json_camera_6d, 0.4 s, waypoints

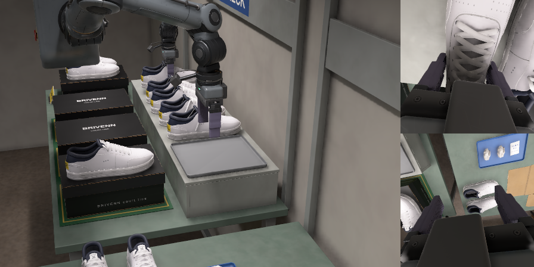R 23 -22 1419, 0 91 42, 28 40 -87, 94. L -150 -288 2515, 0 91 42, 24 41 -88, 72. Base. Camera 1004, 0 -91 -42
{"right": {"position": [0.023, -0.022, 1.419], "rotation": [0.961, -0.117, 0.251, 0.277, 0.399, -0.874], "gripper": 0.094}, "left": {"position": [-0.150, -0.288, 2.515], "rotation": [0.971, -0.103, 0.214, 0.237, 0.405, -0.883], "gripper": 0.072}, "base": [0.000, 0.000, 0.000]}

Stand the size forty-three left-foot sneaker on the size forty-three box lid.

{"right": {"position": [0.023, -0.022, 1.419], "rotation": [0.961, -0.117, 0.251, 0.277, 0.398, -0.874], "gripper": 0.094}, "left": {"position": [-0.150, -0.300, 2.509], "rotation": [0.974, -0.099, 0.202, 0.225, 0.404, -0.887], "gripper": 0.061}, "base": [0.000, 0.000, 0.000]}
